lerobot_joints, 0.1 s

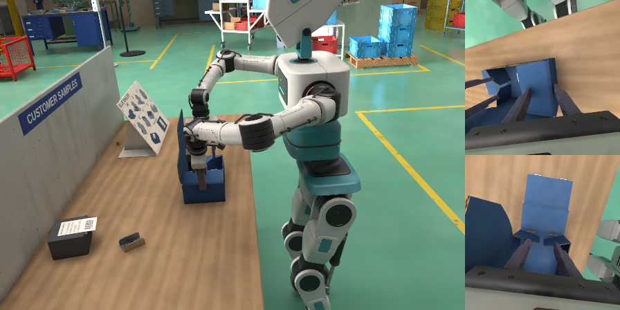R joints 96 25 -106 96 94 -76 -19, 456 -88 90, 0 0 -100, -100 2 0, 60. L joints 93 44 -105 101 105 -58 49, 462 112 93, 0 -39 -92, 2 92 -39, 60. Torso joints 390. Base. Camera 370 1442 820, -2 -90 -43, -100 5 -6
{"right_j1.pos": 96.3, "right_j2.pos": 24.9, "right_j3.pos": -106.4, "right_j4.pos": 96.1, "right_j5.pos": 94.5, "right_j6.pos": -75.8, "right_j7.pos": -19.1, "right_grip.pos": 47, "left_j1.pos": 92.7, "left_j2.pos": 44.4, "left_j3.pos": -105.2, "left_j4.pos": 100.7, "left_j5.pos": 104.6, "left_j6.pos": -58.2, "left_j7.pos": 49.2, "left_grip.pos": 47, "t1.pos": 389.9, "forward.pos": 0.0, "left.pos": 0.0, "turn_left.pos": 0.0}

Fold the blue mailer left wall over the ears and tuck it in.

{"right_j1.pos": 95.6, "right_j2.pos": 24.8, "right_j3.pos": -106.9, "right_j4.pos": 95.9, "right_j5.pos": 93.9, "right_j6.pos": -75.0, "right_j7.pos": -19.1, "right_grip.pos": 47, "left_j1.pos": 95.5, "left_j2.pos": 37.9, "left_j3.pos": -108.6, "left_j4.pos": 101.5, "left_j5.pos": 97.3, "left_j6.pos": -60.8, "left_j7.pos": 59.3, "left_grip.pos": 45, "t1.pos": 389.2, "forward.pos": -0.2, "left.pos": 0.0, "turn_left.pos": 0.0}
